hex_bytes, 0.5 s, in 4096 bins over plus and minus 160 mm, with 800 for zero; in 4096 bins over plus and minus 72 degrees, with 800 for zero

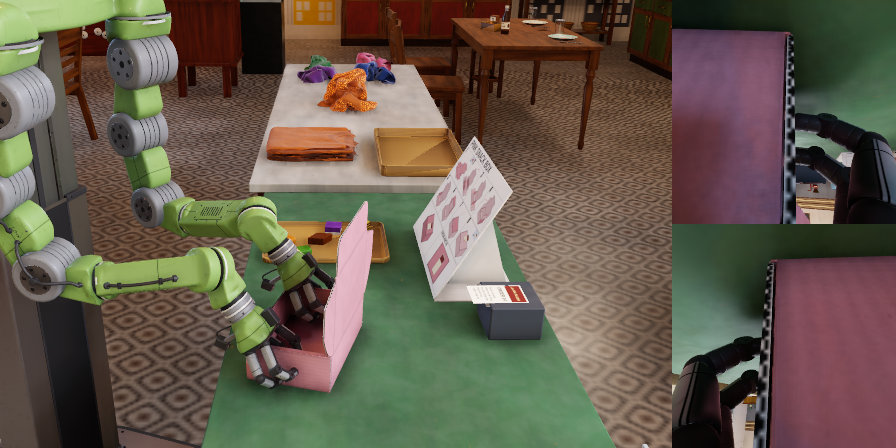R -74 780 1129, 59 79 -17, 27 0 96, 5, tips 18 -11 129, 18 10 128, -18 10 129, -18 -11 129. L -9 777 1361, 60 78 -17, 27 0 96, 13, tips 18 13 128, 18 -16 127, -18 -13 128, -18 9 127. Base. Camera 797, 0 39 92, 100 -1 0

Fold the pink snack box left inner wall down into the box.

78F7FF7B180281F7FFFFF8008008008008008008008008008008008007AE7F87C580980C801E538008008008008008008008008008007F17FC800800800
